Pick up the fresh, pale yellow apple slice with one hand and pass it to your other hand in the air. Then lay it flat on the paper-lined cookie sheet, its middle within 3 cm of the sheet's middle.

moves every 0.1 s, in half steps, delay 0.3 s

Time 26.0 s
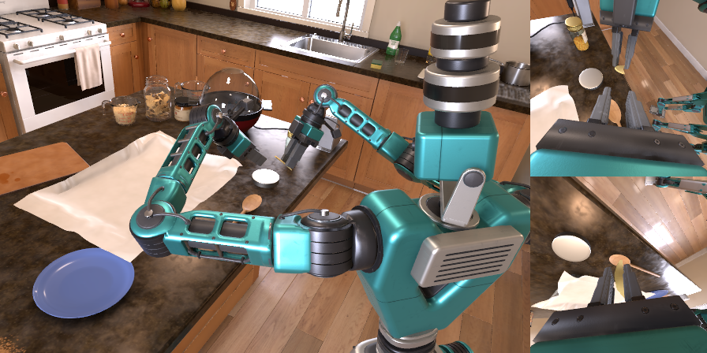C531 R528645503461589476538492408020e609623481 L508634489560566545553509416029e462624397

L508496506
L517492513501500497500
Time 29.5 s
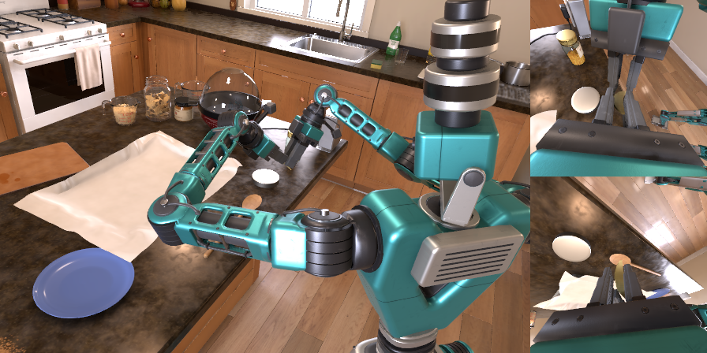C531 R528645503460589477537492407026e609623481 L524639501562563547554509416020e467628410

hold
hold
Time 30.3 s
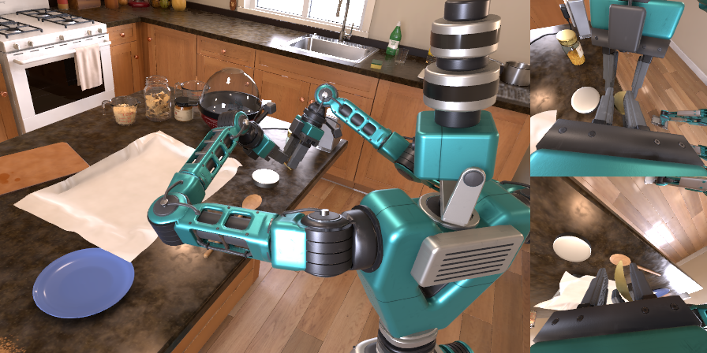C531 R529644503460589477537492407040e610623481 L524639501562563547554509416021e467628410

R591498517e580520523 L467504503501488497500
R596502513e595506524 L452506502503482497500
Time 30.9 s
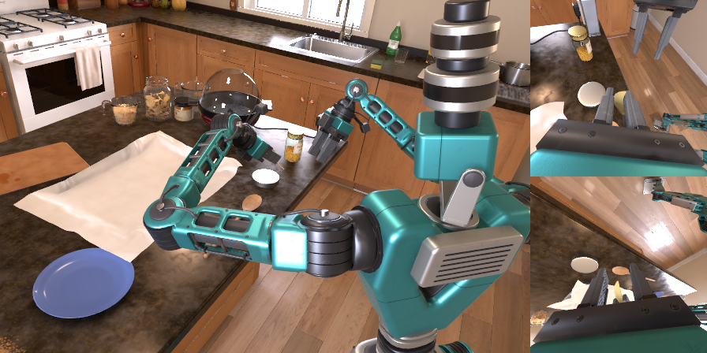C531 R552641509460589477537493407040e630626487 L517640502559561552561509421021e465628405

R551502507 L398516506503464497500
R534502505 L398514504505464496500
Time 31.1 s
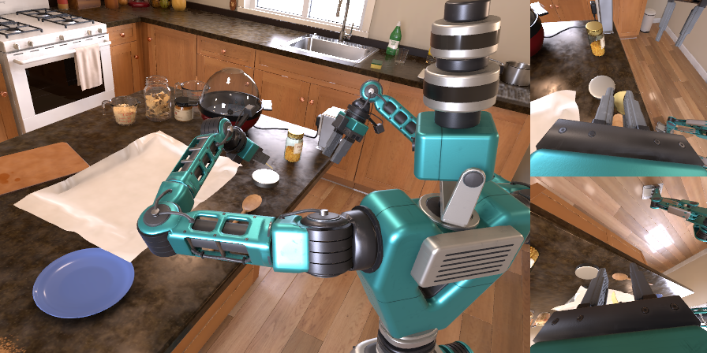C531 R563641510460589477536493407040e641626488 L508641502553560559569509428021e463628400

R518502502 L396514505505464496500
L396514505502464495500
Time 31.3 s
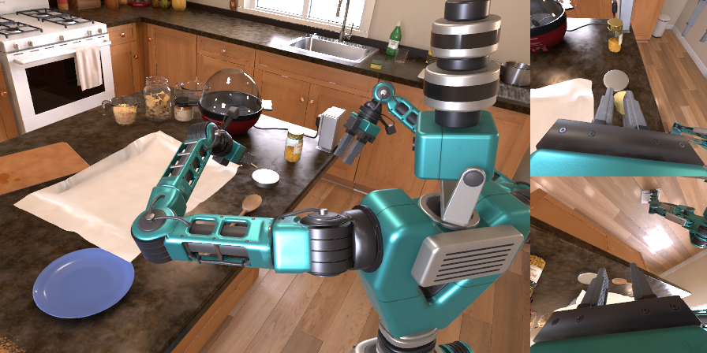C531 R571642511460589477537492407040e649625488 L497643503547559566578508438021e462627395

L396514505502464495500
R500500500 L397516502503466497500
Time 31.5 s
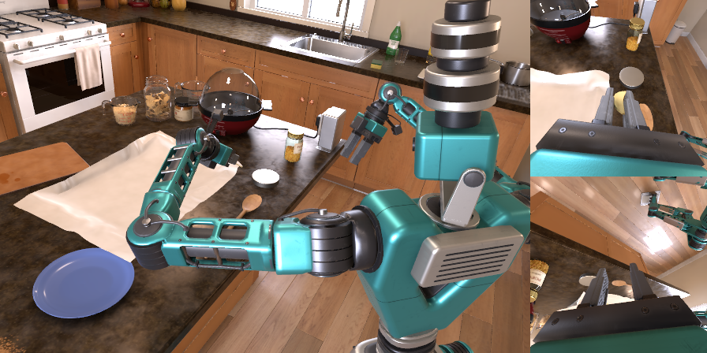C531 R575642512460589477537492407040e652625488 L486644503538557573586508449021e461626391

L397516502503466497500
L397516502502464495500
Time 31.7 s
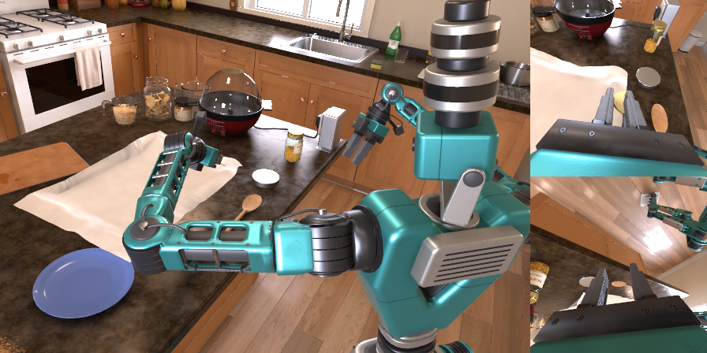C531 R576642512461589477537492407040e653625488 L474646504529555578592507462021e461626388

L397516502504464494500
L396514500505464496500
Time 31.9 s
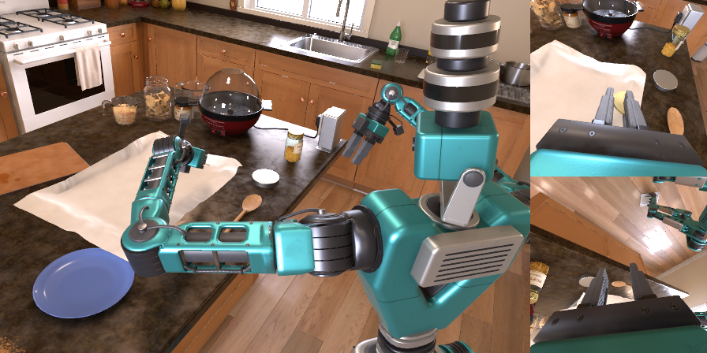C531 R576642512461589477537492407040e653625488 L463647504519554582596506474021e461626386

L399518501503464497500
L403524502503466497500
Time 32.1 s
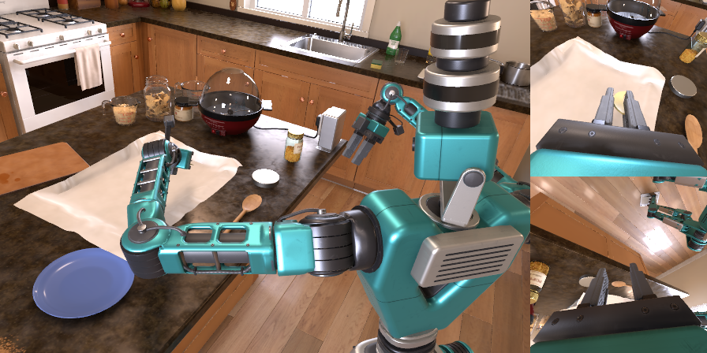C531 R576642512461589477537492407040e653625488 L452649504509553584599504487021e461626386

L423538504503474497500
L455552505502484499500
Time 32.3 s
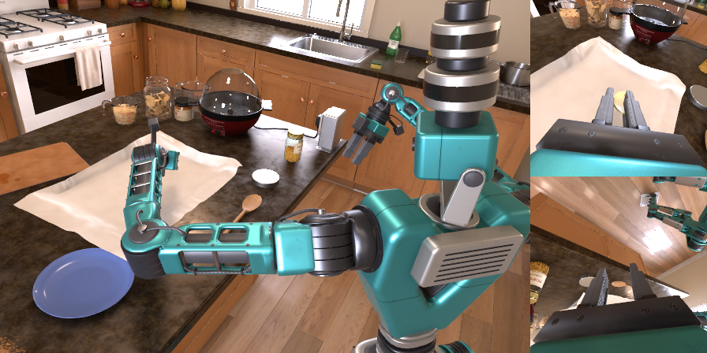C531 R576642512461589477537492407040e653625488 L440651504498551586600502501021e461626386

L480556503500492500500
L494550500
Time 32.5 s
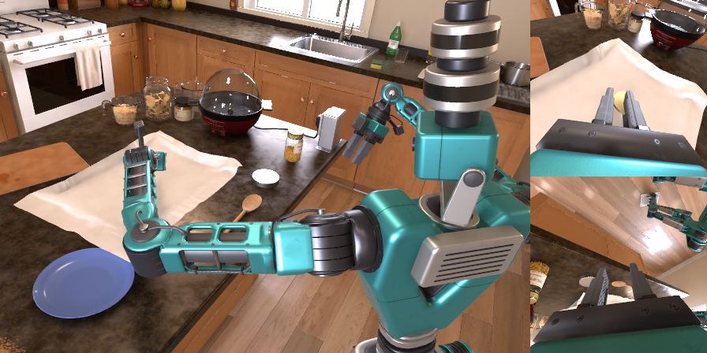C531 R576642512461589477537492407040e653625488 L429653505488550586599501514021e461628388

L499538498
L502530495
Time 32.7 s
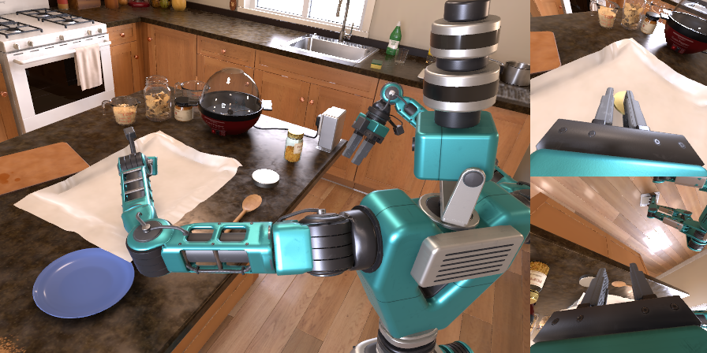C531 R576642512461589477537492407040e653625488 L424659505483550585598500520021e462630391

L502522493
L502520495
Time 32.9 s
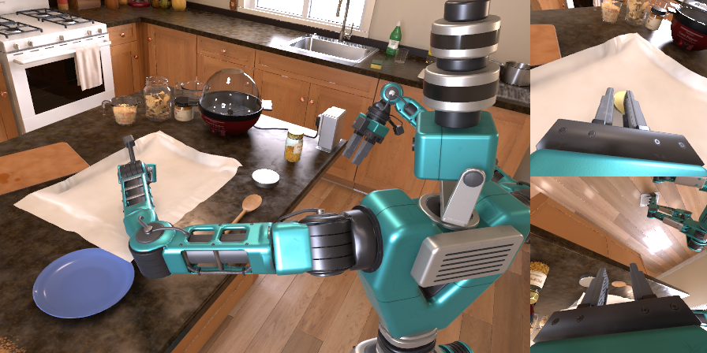C531 R576642512461589477537492407040e653625488 L423664505482550585598500521021e463632391

L501516497
hold
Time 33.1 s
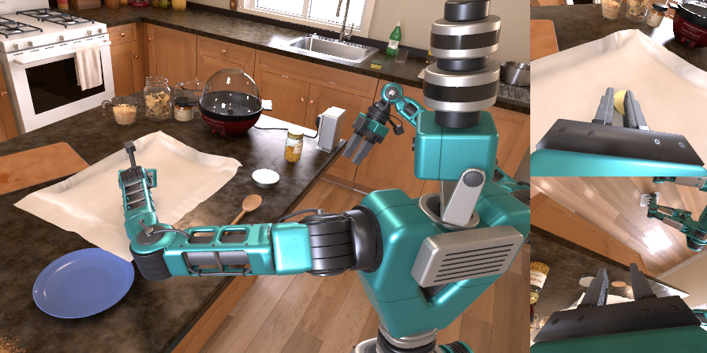C531 R576642512461589477537492407040e653625488 L423668505482550585598500521021e463633391

hold
hold
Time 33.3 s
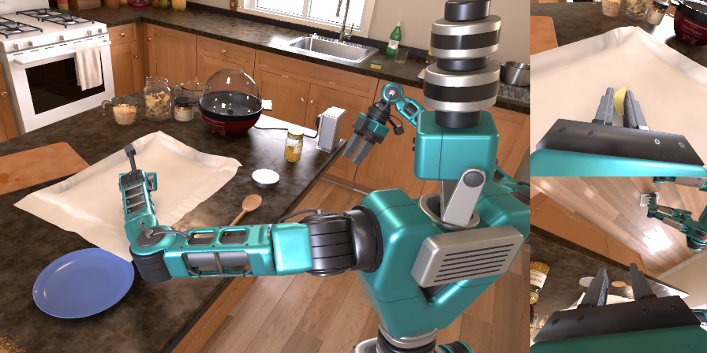C531 R576642512461589477537492407040e653625488 L423670504482550585598500521021e463634390

L498500501500500500520
hold
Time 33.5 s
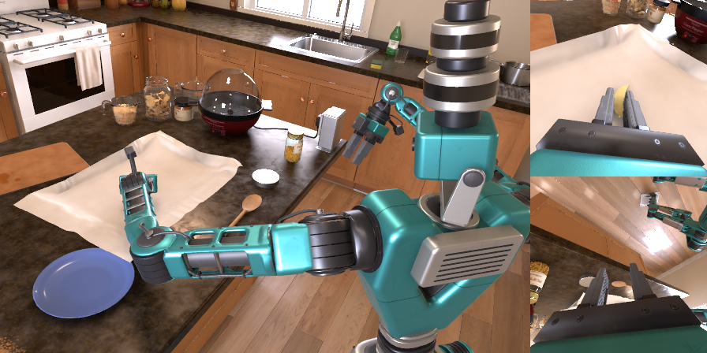C531 R576642512461589477537492407040e653625488 L423671504482550585598500521020e463634390

L500500500
hold
hold
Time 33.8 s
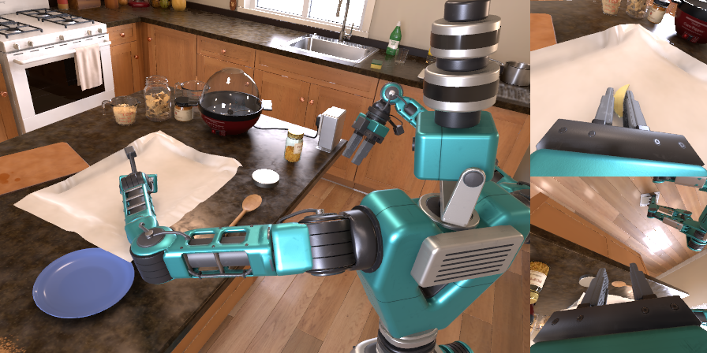C531 R576642512461589477537492407040e653625488 L423671504482550585598500521021e463634391

hold
hold
